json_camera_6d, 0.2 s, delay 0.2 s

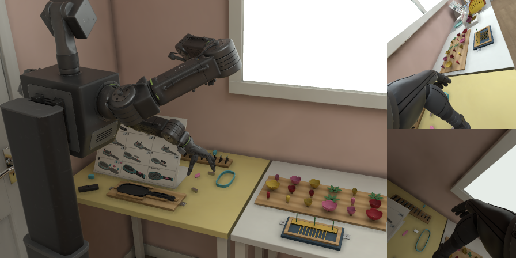R 27 -167 1662, 3 92 40, 54 -35 76, 81, tips 13 -10 103, 18 89 104, 3 90 105, -11 90 102, -24 88 86. L 29 159 1625, 4 92 40, -95 15 -26, 81, tips 13 10 103, 18 -89 104, 3 -90 105, -11 -90 102, -24 -88 86. Base. Camera 1758, -4 -92 -40
{"right": {"position": [0.027, -0.167, 1.662], "rotation": [-0.838, -0.191, 0.511, 0.545, -0.350, 0.762], "gripper": 0.081, "thumb": [0.013, -0.010, 0.103], "index": [0.018, 0.089, 0.104], "middle": [0.003, 0.090, 0.105], "ring": [-0.011, 0.090, 0.102], "little": [-0.024, 0.088, 0.086]}, "left": {"position": [0.029, 0.159, 1.625], "rotation": [0.297, 0.370, -0.880, -0.954, 0.151, -0.258], "gripper": 0.081, "thumb": [0.013, 0.010, 0.103], "index": [0.018, -0.089, 0.104], "middle": [0.003, -0.090, 0.105], "ring": [-0.011, -0.090, 0.102], "little": [-0.024, -0.088, 0.086]}, "base": [0.000, 0.000, 0.000]}

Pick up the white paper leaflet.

{"right": {"position": [0.026, -0.167, 1.657], "rotation": [-0.838, -0.191, 0.511, 0.544, -0.354, 0.761], "gripper": 0.081, "thumb": [0.013, -0.010, 0.103], "index": [0.018, 0.089, 0.104], "middle": [0.003, 0.090, 0.105], "ring": [-0.011, 0.090, 0.102], "little": [-0.024, 0.088, 0.086]}, "left": {"position": [0.028, 0.159, 1.621], "rotation": [0.297, 0.372, -0.879, -0.954, 0.153, -0.257], "gripper": 0.081, "thumb": [0.013, 0.010, 0.103], "index": [0.018, -0.089, 0.104], "middle": [0.003, -0.090, 0.105], "ring": [-0.011, -0.090, 0.102], "little": [-0.024, -0.088, 0.086]}, "base": [-0.078, -0.027, 0.148]}
